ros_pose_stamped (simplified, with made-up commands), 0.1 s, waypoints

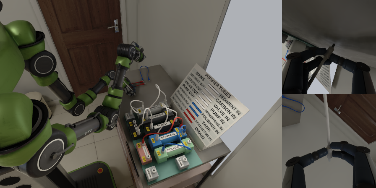R 618 341 1252, 42 88 -22, -57 44 69, 5, tips 0 -11 126, 12 11 130, -12 12 131. L 584 326 881, 42 -72 -56, 74 63 -25, 0, tips 0 8 127, 12 -14 131, -12 0 126. Base. Camera 250 -514 1757, 30 65 -70, 91 -41 1
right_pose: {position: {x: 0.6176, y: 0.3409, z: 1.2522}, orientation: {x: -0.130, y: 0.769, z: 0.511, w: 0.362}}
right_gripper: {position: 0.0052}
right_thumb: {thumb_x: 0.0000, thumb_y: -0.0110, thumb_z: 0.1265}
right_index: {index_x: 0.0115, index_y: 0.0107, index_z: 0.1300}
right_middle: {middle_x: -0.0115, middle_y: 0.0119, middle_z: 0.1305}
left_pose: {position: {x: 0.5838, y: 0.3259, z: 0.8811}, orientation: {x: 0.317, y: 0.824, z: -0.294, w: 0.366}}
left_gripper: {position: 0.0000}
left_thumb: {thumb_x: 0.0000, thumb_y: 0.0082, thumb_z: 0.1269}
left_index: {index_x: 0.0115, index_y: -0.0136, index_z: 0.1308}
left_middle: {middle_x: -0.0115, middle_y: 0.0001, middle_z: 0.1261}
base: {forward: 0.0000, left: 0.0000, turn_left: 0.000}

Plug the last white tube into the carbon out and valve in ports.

right_pose: {position: {x: 0.6181, y: 0.3408, z: 1.2533}, orientation: {x: -0.132, y: 0.769, z: 0.510, w: 0.362}}
right_gripper: {position: 0.0000}
right_thumb: {thumb_x: 0.0000, thumb_y: 0.0039, thumb_z: 0.1164}
right_index: {index_x: 0.0115, index_y: -0.0026, index_z: 0.1217}
right_middle: {middle_x: -0.0115, middle_y: -0.0031, middle_z: 0.1220}
left_pose: {position: {x: 0.5831, y: 0.3264, z: 0.8813}, orientation: {x: 0.316, y: 0.825, z: -0.294, w: 0.365}}
left_thumb: {thumb_x: 0.0000, thumb_y: -0.0022, thumb_z: 0.1199}
left_index: {index_x: 0.0115, index_y: 0.0033, index_z: 0.1219}
left_middle: {middle_x: -0.0115, middle_y: 0.0040, middle_z: 0.1243}
base: {forward: -0.0003, left: 0.0003, turn_left: 0.001}
